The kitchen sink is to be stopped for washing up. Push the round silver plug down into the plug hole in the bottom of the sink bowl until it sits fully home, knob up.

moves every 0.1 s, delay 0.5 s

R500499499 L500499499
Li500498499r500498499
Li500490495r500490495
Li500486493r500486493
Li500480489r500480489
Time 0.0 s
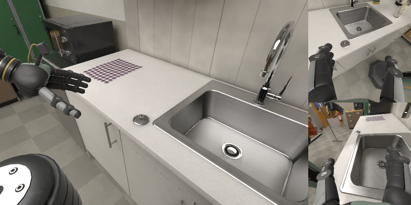C536 R601575315421536549554504584126t500425645i523574647m500574647r477574647e632563210 L447569348580558516521497402126t500576645i523426647m500426647r477426647e373559269

Li500485491r500485491
Li500487491r500487491
Li500491493r500491493
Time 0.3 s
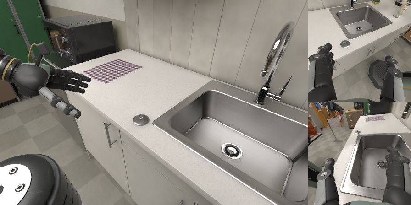C536 R601575316421536549554505584126t500425645i523574647m500574647r477574647e632562210 L447569348580558516521497402126t500576645i523425646m500426647r477425646e373559269

hold
hold
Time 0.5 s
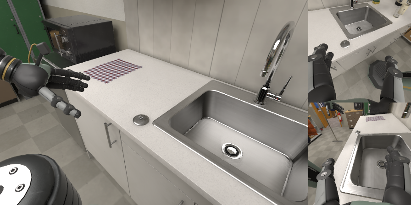C536 R601575316421536549554505584126t500425645i523574647m500574647r477574647e632562210 L447569348580558516521497402126t500576645i523415641m500426647r477415641e373559269

L503503502500501501500t500496500m500504500
L508508507500501503500t500493500m500508500
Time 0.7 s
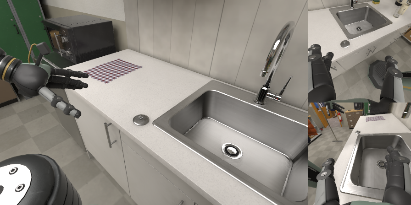C536 R601575316421536549554505584126t500425645i523574647m500574647r477574647e632562210 L447569348580558516521497402126t500576645i523405635m500426647r477405635e373559269

L514513514500502504500t500490500m500510500
L518517518500503506500t500489500m500510500
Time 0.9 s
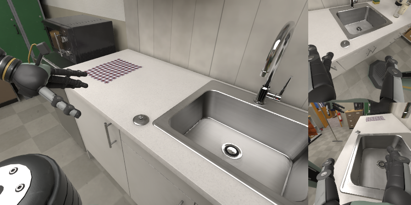C536 R601575316421536549554505584126t500425645i523574647m500574647r477574647e632562210 L447569348580558516521497402126t500576645i523398630m500426647r477398630e373559269

L519519520500503507500t500491500m500510500
R500499498 L520519520500503507500t500492500m500510500
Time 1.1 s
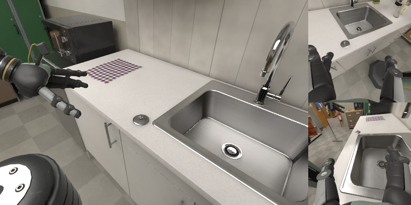C536 R601575316421536549554505584126t500425645i523574647m500574647r477574647e632562210 L447569349580558516521497402126t500575645i523398630m500426647r477398630e373559269

L520519520500503506500t500494500m500511500
L520519520500503506500t500494499m500511500
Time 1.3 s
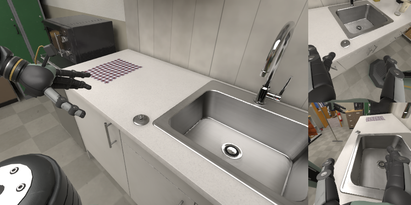C536 R601575316421536549554504584126t500425645i523574647m500574647r477574647e632562210 L449572351579560515520498402120t500570645i523398630m500432647r477398630e373558272

L520519520500503507500t500494499m500511500
L520519520500503507500t500493499m500511500
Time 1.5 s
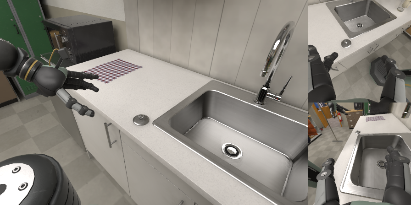C536 R601575316421536549554505584126t500425645i523574647m500574647r477574647e632562210 L453576355576564512517498402107t500564646i523398630m500439647r477398630e373556278

L520519519500503506500t500492500m500505500
L520519519500503506500t500491500m500505500
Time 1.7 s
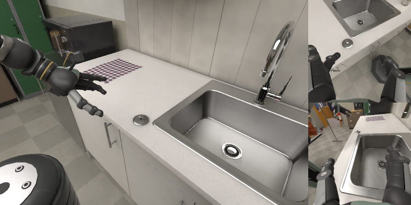C536 R601575315421536549554504584126t500425645i523574647m500574647r477574647e631562210 L457581360573568510515499401097t500560646i523399630m500445647r477399630e374554285

L519518519501503506500t500491500
L519517518501503506500t500491500m500503500
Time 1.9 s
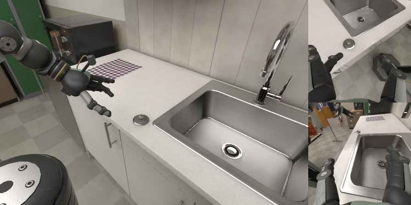C536 R601575315421536549554505584126t500425645i523574647m500574647r477574647e632562209 L461585365570571508512499401087t500556645i523399630m500452647r477399630e376552293

L516514514500502506500t500498500i500499499m500508499r500499499
L512510510500501504500t500487499i500502501m500525495r500502501
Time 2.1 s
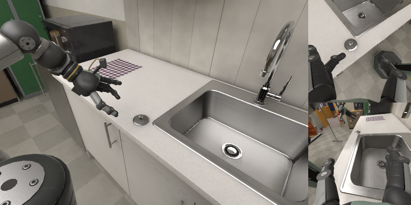C536 R601575315421536549554505584126t500425645i523574647m500574647r477574647e631562209 L466590370566575506510499400077t500553645i523399630m500458647r477399630e378551301

L506506505501501502500t500498500i500499499m500499500r500499499
L502501501t500495499m500499500
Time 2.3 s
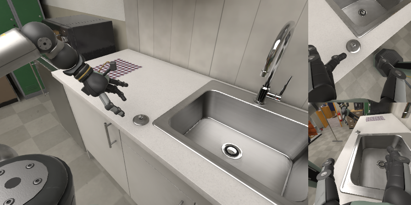C536 R601575315421536549554505584126t500425645i523574647m500574647r477574647e631562209 L470594374563578504507499400071t500548645i523399630m500460647r477399630e382550309

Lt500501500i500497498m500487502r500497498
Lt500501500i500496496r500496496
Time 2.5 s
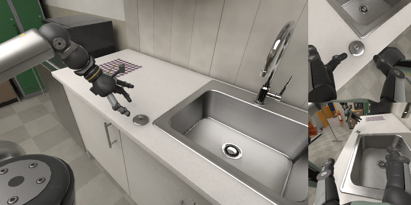C536 R601575315421536549554505584126t500425645i523574647m500574647r477574647e631562209 L474598378559580502505500400064t500543645i523399630m500461647r477399630e385551316

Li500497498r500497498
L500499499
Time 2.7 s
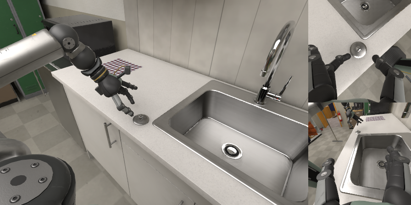C536 R601575315421536549554505584126t500425645i523574647m500574647r477574647e631562209 L476600380557582502504499400047t500539645i523401632m500475645r477401632e388551321

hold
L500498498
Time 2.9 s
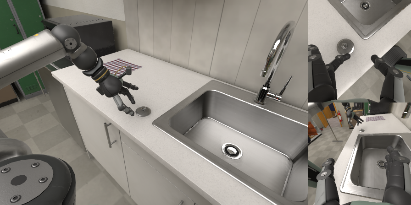C536 R601575315421536549554504584126t500425645i523574647m500574647r477574647e631563209 L476601381557582502504500400052t500538645i523400632m500468646r477400632e389552322

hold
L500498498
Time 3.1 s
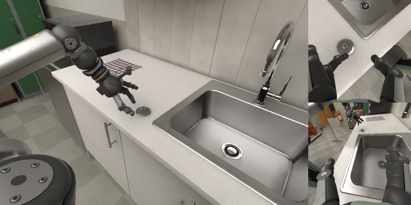C536 R601575315421536549554504584126t500425645i523574647m500574647r477574647e631563209 L476600381557582502504500400058t500539645i523399630m500463647r477399630e389552322

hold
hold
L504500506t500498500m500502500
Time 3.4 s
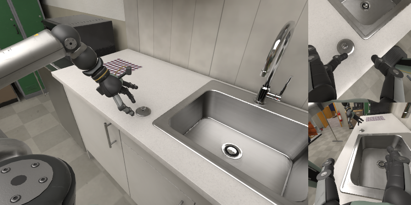C536 R601575315421536549554505584126t500425645i523574647m500574647r477574647e631562209 L476601381557582502504500400059t500539645i523398630m500462647r477398630e389552322

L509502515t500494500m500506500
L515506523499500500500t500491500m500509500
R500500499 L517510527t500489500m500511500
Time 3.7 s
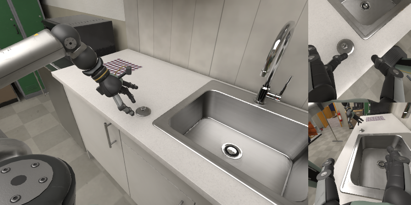C536 R601575315421536549554505584126t500425645i523574647m500574647r477574647e631562209 L476600381557582502504500400059t500539645i523398630m500462647r477398630e389552322

L515515522t500497500m500505499
L511518513m500501500
L506517505t500498500m500502500
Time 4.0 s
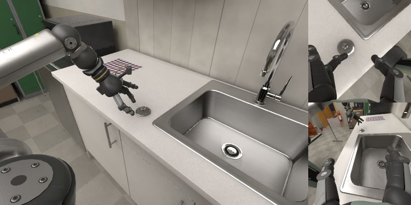C536 R601575315421536549554504584126t500425645i523574647m500574647r477574647e631562209 L476600382557582503504500400059t500539645i523398630m500462647r477398630e390552324

L503512501m500504499
L501507499t500492498i500501501m500511497r500501501
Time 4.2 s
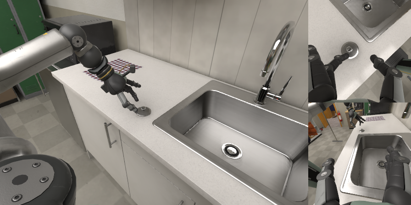C536 R601575315421536549554504584126t500425645i523574647m500574647r477574647e631562209 L479602388557582502504500400050t500535645i523398630m500467647r477398630e394554329

Lt500498500i500499499m500501500r500499499
Lt500497500i500499499m500503500r500499499
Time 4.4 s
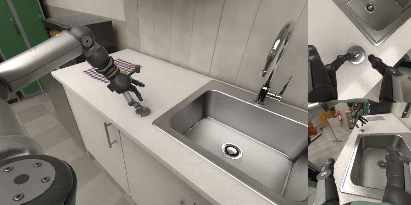C536 R601575315421536549554505584126t500425645i523574647m500574647r477574647e631562209 L482605393557582501504499400040t500530645i523398630m500472647r477398630e398556333

L500498498t500500501m500496502
Lm500500501
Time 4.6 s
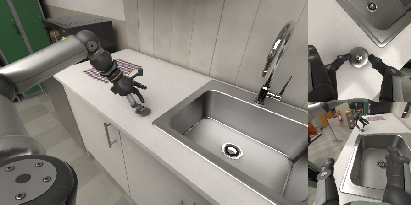C536 R601575315421536549554505584126t500425645i523574647m500574647r477574647e631563209 L484609395557582501504499400041t500531645i523398630m500472647r477398630e400557335

L500499499t500496500m500503500
L499500499t500495500i500498498m500505500r500498498
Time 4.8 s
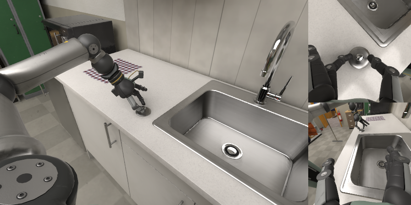C536 R601575315421536549554504584126t500425645i523574647m500574647r477574647e631563209 L484611395557582502504499400034t500528645i523399630m500477645r477399630e400557335

Lt500495500m500505500
Lt500495500m500504500
Lt500495500m500505500
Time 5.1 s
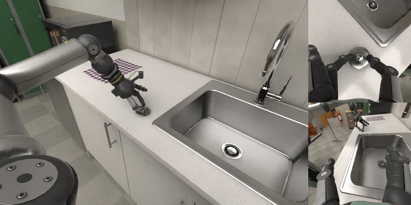C536 R601575315421536549554505584126t500425645i523574647m500574647r477574647e631563209 L484611395557582502504500400032t500526645i523399631m500477647r477399631e399557335

Lt500495500m500505500
Lt500499500m500502500
L500498498t500496498i500499499m500507497r500499499
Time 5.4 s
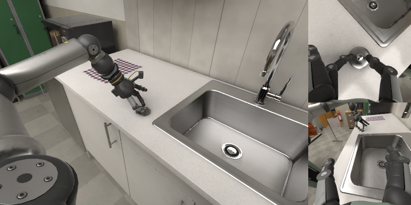C536 R601575315421536549554505584126t500425645i523574647m500574647r477574647e631563209 L484611395557582502504500400027t500524645i523399631m500479646r477399631e399557335

L500493498t500491496i500502501m500514494r500502501
L502485498t500487495i500505504m500519492r500505504
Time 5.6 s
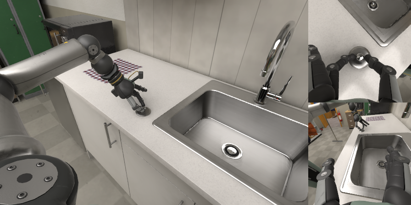C536 R601575315421536549554505584126t500425645i523574647m500574647r477574647e631563209 L484611395557582502504500400021t500521645i523400631m500482646r477400631e399557335

L506476497i500506505r500506505
L512471494500501501500i500505503r500505503
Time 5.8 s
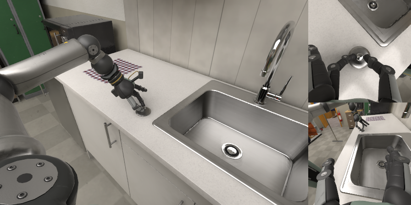C536 R601575315421536549554505584126t500425645i523574647m500574647r477574647e631563209 L484611395557582502504500400018t500519645i523400631m500483647r477400631e399557335

L525471490500502501500i500503502r500503502
L538475486500504500500i500503502r500503502
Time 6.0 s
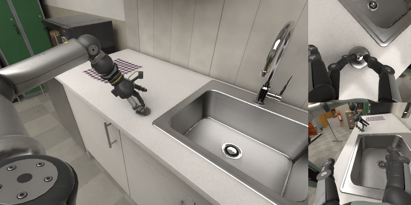C536 R601575315421536549554505584126t500425645i523574647m500574647r477574647e631563209 L484611395557582502504500400017t500519645i523400631m500484647r477400631e399557335

L546482484500505500500i500506503r500506503
L550488483500505500500
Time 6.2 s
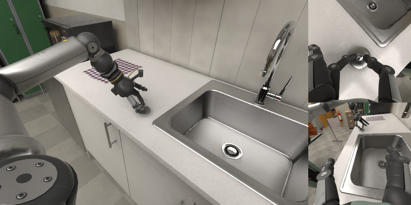C536 R601575315421536549554505584126t500425645i523574647m500574647r477574647e631563209 L485608395557582502504500400015t500518644i523404635m500485646r477404635e400557335

Re501499502 L552494482501504500500e531496519
L552500482501504500500i500506503m500519492r500506503e529491515
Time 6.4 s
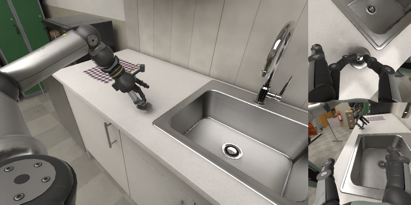C536 R601575315421536549554504584126t500425645i523574647m500574647r477574647e631563209 L487602394556583502503500400015t500517644i523408638m500485646r477408638e402557337

L552503482501505500500i500506503r500506503e531492516
L551507483500505500500e535497516
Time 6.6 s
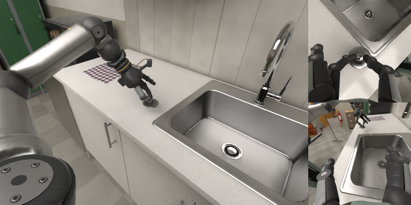C536 R601575315421536549554505584126t500425645i523574647m500574647r477574647e631563209 L495597392556583500501500400015t500517644i523410639m500485646r477410639e407558341

L551512484500504500500e537501515
L550517486500503499500e537505512
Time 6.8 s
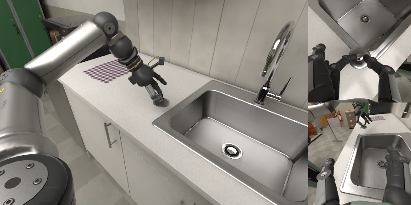C536 R601575315421536549554505584126t500425645i523574647m500574647r477574647e631563209 L506595388556583498497500400015t500517644i523415641m500485646r477415641e414559346

L547524489500502499500e535508511
L543530492
